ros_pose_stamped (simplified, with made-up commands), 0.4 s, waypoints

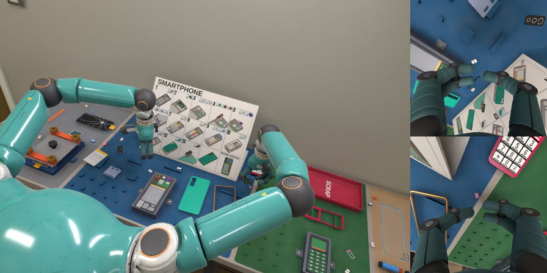R 574 -375 43, 1 1 -100, 53 -85 -1, 13, tips 0 -16 129, 12 15 131, -12 15 130. L 501 28 93, -1 2 -100, 84 55 0, 14, tips 0 16 129, 12 -15 131, -12 -15 130. Base. Camera -211 -378 881, 74 20 -65, 33 -94 9
right_pose: {position: {x: 0.5740, y: -0.3749, z: 0.0433}, orientation: {x: -0.961, y: -0.275, z: -0.005, w: 0.005}}
right_gripper: {position: 0.0133}
right_thumb: {thumb_x: 0.0000, thumb_y: -0.0158, thumb_z: 0.1294}
right_index: {index_x: 0.0115, index_y: 0.0146, index_z: 0.1308}
right_middle: {middle_x: -0.0115, middle_y: 0.0147, middle_z: 0.1302}
left_pose: {position: {x: 0.5015, y: 0.0277, z: 0.0931}, orientation: {x: -0.476, y: -0.879, z: -0.006, w: 0.007}}
left_gripper: {position: 0.0136}
left_thumb: {thumb_x: 0.0000, thumb_y: 0.0159, thumb_z: 0.1294}
left_index: {index_x: 0.0115, index_y: -0.0148, index_z: 0.1309}
left_middle: {middle_x: -0.0115, middle_y: -0.0150, middle_z: 0.1304}
base: {forward: 0.0000, left: 0.0000, turn_left: 0.000}

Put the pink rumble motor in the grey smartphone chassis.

right_pose: {position: {x: 0.5744, y: -0.3750, z: 0.0401}, orientation: {x: -0.961, y: -0.278, z: -0.007, w: 0.003}}
right_thumb: {thumb_x: 0.0000, thumb_y: -0.0158, thumb_z: 0.1295}
right_index: {index_x: 0.0115, index_y: 0.0139, index_z: 0.1307}
right_middle: {middle_x: -0.0115, middle_y: 0.0142, middle_z: 0.1302}
left_pose: {position: {x: 0.5167, y: 0.0859, z: 0.1078}, orientation: {x: -0.389, y: -0.921, z: -0.008, w: 0.008}}
left_gripper: {position: 0.0137}
left_thumb: {thumb_x: 0.0000, thumb_y: 0.0158, thumb_z: 0.1294}
left_index: {index_x: 0.0115, index_y: -0.0153, index_z: 0.1313}
left_middle: {middle_x: -0.0115, middle_y: -0.0148, middle_z: 0.1304}
base: {forward: -0.0001, left: -0.0003, turn_left: 0.000}
